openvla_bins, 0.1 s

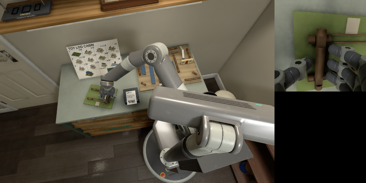R -241 35 1220, -16 39 91, -96 -27 -6, 27, tips 0 -26 176, 30 24 178, 0 24 178, -30 24 178. Base. Camera 1137, -7 -45 -89

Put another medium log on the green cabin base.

129 128 127 128 128 128 47 128 128 128 128 128 128 128 128 128 128 129 128 128 128 128
